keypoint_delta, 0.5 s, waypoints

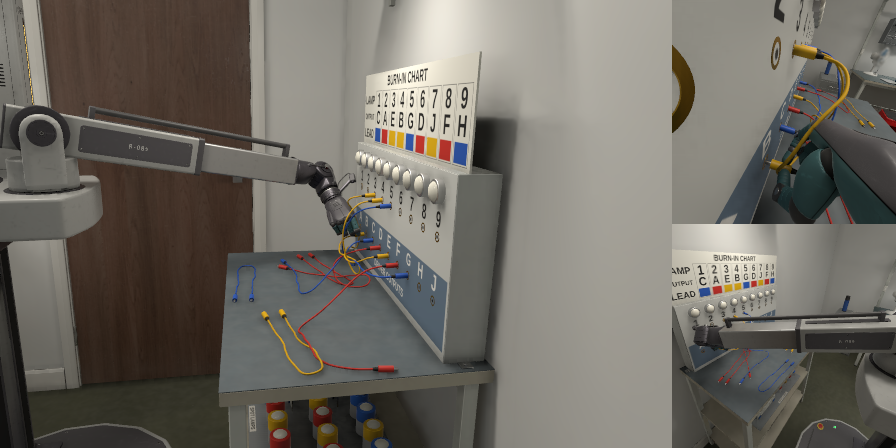R 75 380 1417, 47 88 6, 12 0 -99, 0, tips 16 37 105, 20 57 103, 7 32 69, -7 29 63, -17 31 56. Base. Camera 469, 1 23 97, 100 -2 0

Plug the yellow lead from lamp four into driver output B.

R504499503t505523483i503481485m500500501r500500500l500500501 B500500500
